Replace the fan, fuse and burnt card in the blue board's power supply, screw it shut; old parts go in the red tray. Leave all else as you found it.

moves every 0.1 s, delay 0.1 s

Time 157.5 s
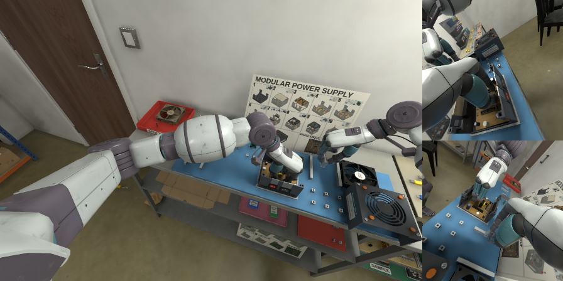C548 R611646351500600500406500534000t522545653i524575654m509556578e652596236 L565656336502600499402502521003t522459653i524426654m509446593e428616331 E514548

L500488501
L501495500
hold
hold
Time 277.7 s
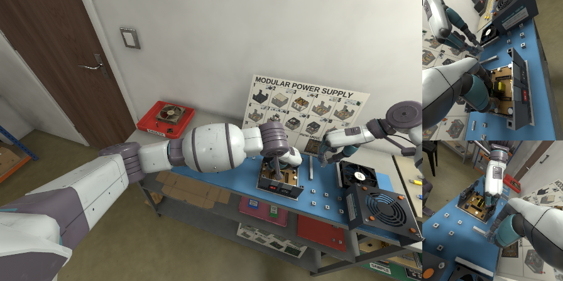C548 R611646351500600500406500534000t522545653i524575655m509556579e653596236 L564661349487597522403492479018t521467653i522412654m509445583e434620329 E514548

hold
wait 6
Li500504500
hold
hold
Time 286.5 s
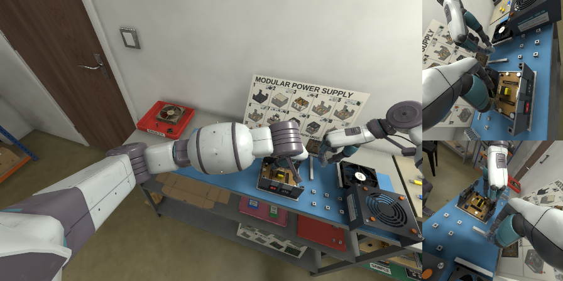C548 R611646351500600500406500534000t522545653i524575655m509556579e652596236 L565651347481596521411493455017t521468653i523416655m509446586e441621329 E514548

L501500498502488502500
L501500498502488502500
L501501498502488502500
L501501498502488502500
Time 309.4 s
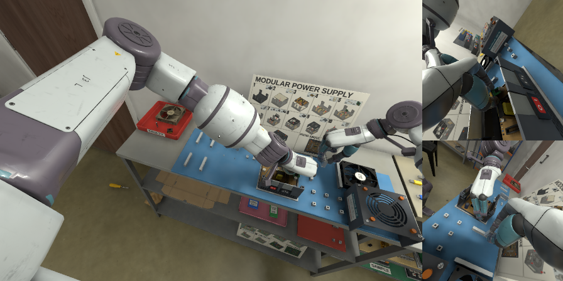C548 R611646351500600500406500534000t522545653i524575655m509556579e652596236 L582661345524588540405513527009t521463653i523420655m509446592e453551354 E514548

Lt500497500i500504500
Li500504500
Lt500501500i500501500
Lt500498500i500503499m500500499
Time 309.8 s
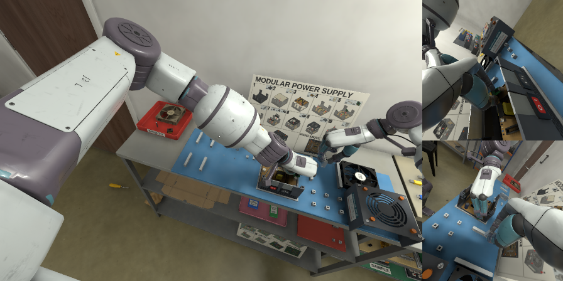C548 R611646351500600500406500534000t522545653i524575655m509556579e653596236 L582661345524588540405513527005t521461653i524424655m509446592e453551354 E514548

Lt501497499i501504498m500500496
Lt501495499i501504499
Lm500500496
Lm500500496
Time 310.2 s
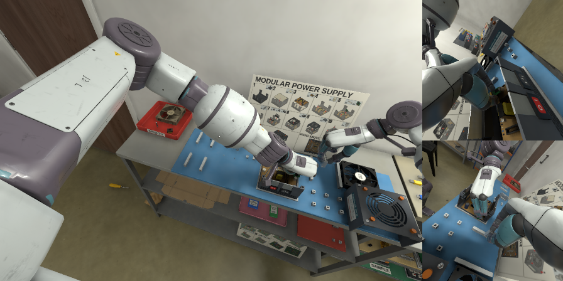C548 R611646351500600500406500534000t522545653i524575655m509556579e653596236 L582661345524588540405513527004t522460653i524425655m509446588e453551354 E514548

Lm500500496
Li500504499m500500497
Lt500499500i500502500m500500499
Lt500501500i500499500m500500502
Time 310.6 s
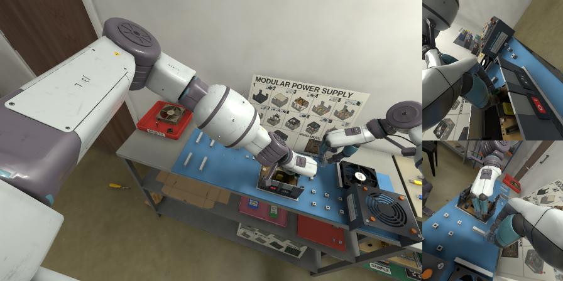C548 R611646351500600500406500534000t522545653i524575655m509556579e653596236 L582661345524588540405513527003t522460653i524426655m509446584e453551354 E514548

hold
Lt500501500i500499500
Lt500501500i500498500
Lt500502500
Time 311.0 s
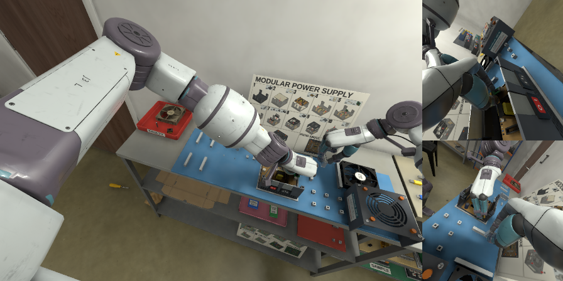C548 R611646351500600500406500534000t522545653i524575655m509556579e652596236 L582661345524588540405513527005t521461653i524424655m509446587e453551354 E514548

Lt500505500i499494500m500500501
Lt500509500i498490500m500500503
Lt500509500i498490500
Lm500500503
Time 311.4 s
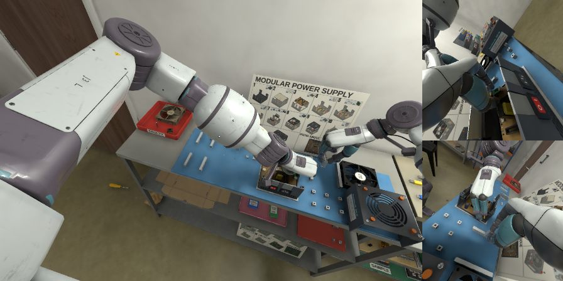C548 R611646351500600500406500534000t522545653i524575655m509556579e653596236 L582661345524588540405513527017t521468653i522414655m509446589e453551354 E514548

Lt501505501m499500503
Lt501505501
L498499500t501506501m500500502
L497495498
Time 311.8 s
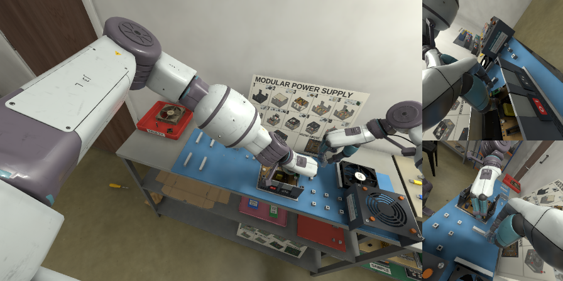C548 R611646351500600500406500534000t522545653i524575655m509556579e652596236 L582661345523588540405513527020t521470653i522412655m508446592e453551354 E514548

L497493497t501506501
L498492496
L499494496t501500500
Lt500498500
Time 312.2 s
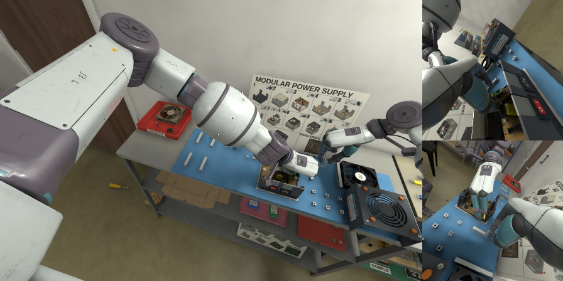C548 R611646351500600500406500534000t522545653i524575655m509556579e653596236 L582658344524588540405513527026t521475654i522412655m509446593e453549354 E514548

hold
hold
Lt500499499
hold
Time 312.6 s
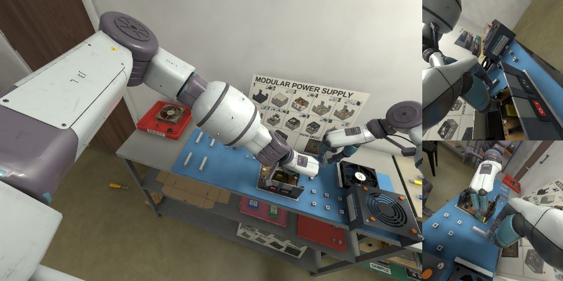C548 R611646351500600500406500534000t522545653i524575655m509556579e652596236 L582658344524588540405513527023t522473654i522412655m509446593e452549354 E514548

hold
R508498498 L501500500499500502500
R516497496 L501500501499500504500
R521495495 L502499502500500506500
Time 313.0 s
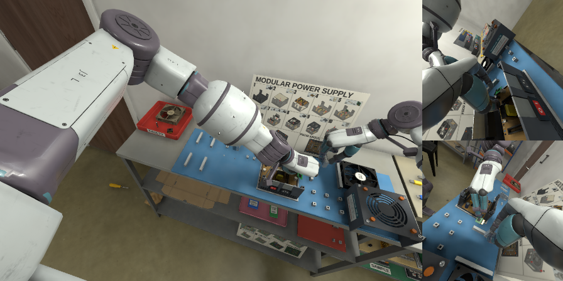C548 R614645350500600500406500534000t522545653i524575655m509556579e654595235 L582658344522589540404511527023t522473653i522412655m509446593e455545354 E514548

R521496494 L502500501499499507500
R522495494 L502500500499499507500e522477496
R522495495 L502500501499500506500
R518495496 L501500501499500506500e520481495
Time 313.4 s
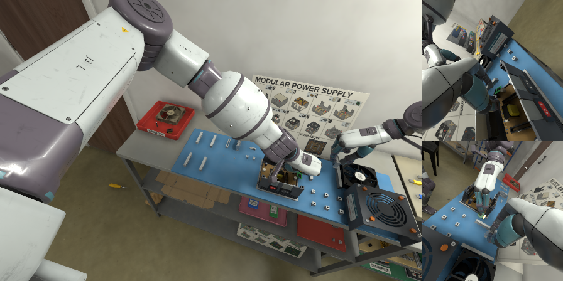C548 R622644348500600501406500534000t522545653i524575655m509556579e655593232 L582658345513591539404503526023t522473653i522412655m509446593e463537353 E514548

R514496497 L501499502499500506500e521480495
R509498498 L501500501499500507500e521480494
L502500500499500507500
L502499501499500506500e524479491
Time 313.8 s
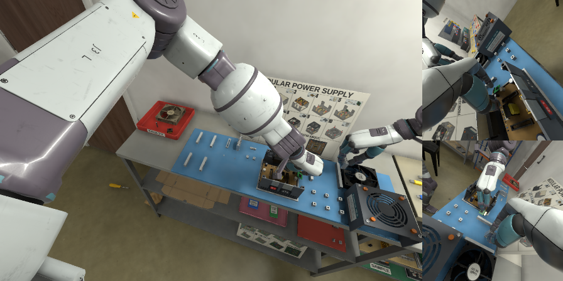C548 R626642347500600500406499534000t522545653i524575655m509556579e656592231 L582658345505592538404494527023t522473653i522412655m509446593e472529350 E514548

L502500501499500506500e523481490
L501502501499500507500
R500499500 L502499502500500506500e526479488
L502500501499500506500e525482488
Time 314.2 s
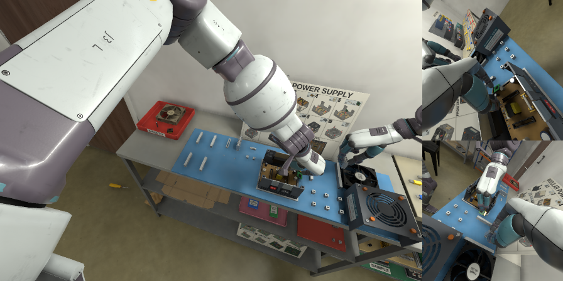C548 R626642347500600501406500534000t522545653i524575655m509556579e656592231 L583658346497593537405487527023t522473653i522412655m509446593e482521346 E514548

L501501500499500506500
L501499503500499505500e519486489
L498503502500499503500
L496507502e499507502
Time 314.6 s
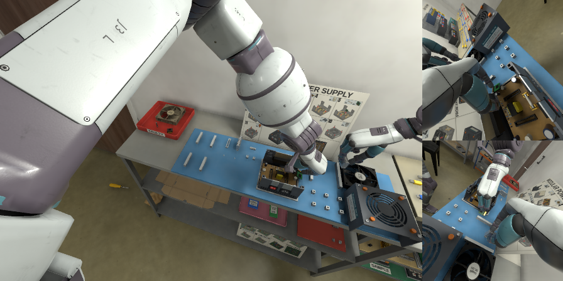C548 R626642347500600500406500534000t522545653i524575655m509556579e655592231 L582659346491593536405481526023t522473653i522412655m509446593e489517342 E514548

L496505504e493508505
L497504503e494507504
Le496505503
L499500500500500501500e500500500
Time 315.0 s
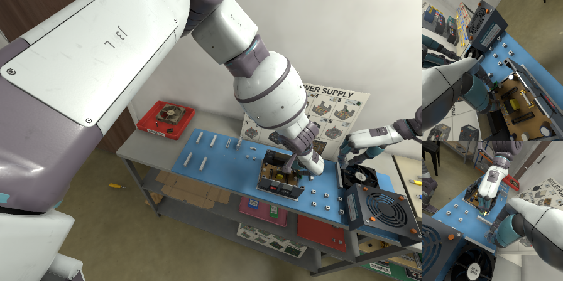C548 R626642347500600500406500534000t522545653i524575655m509556579e656592231 L581660347491593536405481526023t522473653i522411655m509446593e487519343 E514548

hold
L500501500i500501500
hold
L500501500
L501501498e499504501
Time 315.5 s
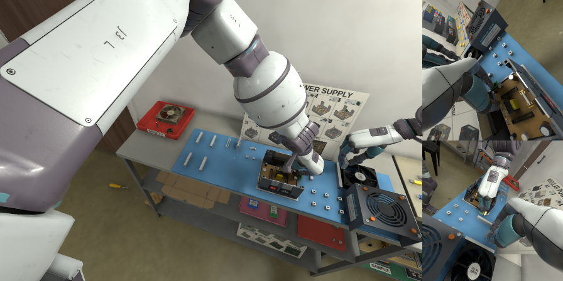C548 R626642347500600500406500534000t522545653i524575655m509556579e656592231 L581660347491593536406480526023t522473653i522411655m509446593e487519343 E514548

L503502496i500501500e497508503
L504503494e496511504
L504502494e495512505
L503501494e493511505
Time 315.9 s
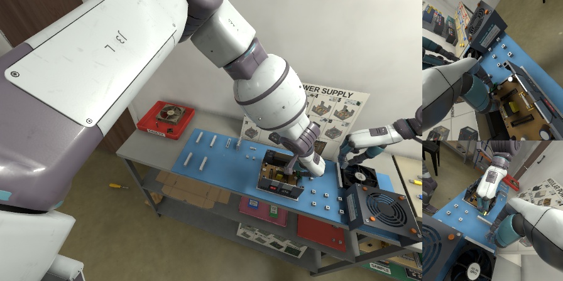C548 R626643347500600500406500534000t522545653i524575655m509556579e656592231 L582661345490593536406480526023t522472653i522412655m509446593e485523345 E514548

L503502492e494513505
L502502490e493513505
L502501489e492513505
L501500488e491514505
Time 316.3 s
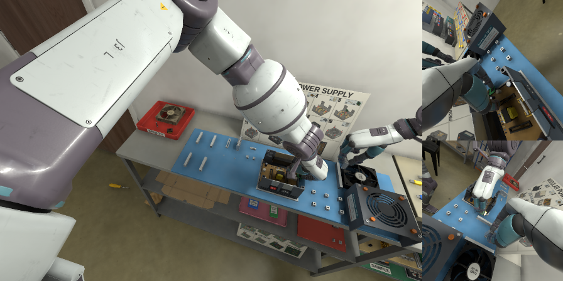C548 R626642346500600500406500534000t522545653i524575655m509556579e656592231 L583661342490593536406480526023t522472653i522412655m509446593e483527346 E514548

L501500488e491514504
L503500490e495513503
L507501491e499513502
L511501492e502514501
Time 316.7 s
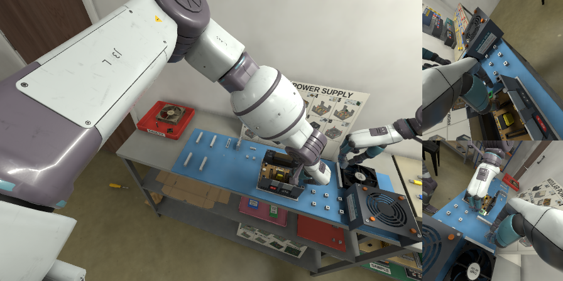C548 R627642347500600500406500534000t522545653i524575655m509556579e656592231 L585662337490593536406480526023t522472653i522412655m509446593e481534348 E514548

L512500494e503512500
L508499497e502507500
hold
hold
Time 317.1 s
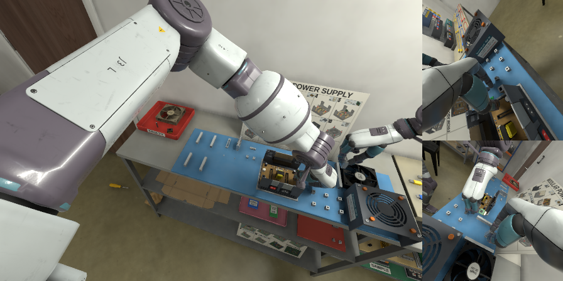C548 R626643347500600500406500534000t522545653i524575655m509556579e655592231 L588662335490593536406480526023t522472653i522412655m509446593e481537348 E514548

hold
L498493502e491501503
L496486506499501500500e482504506
L490486513497503499500e472507508
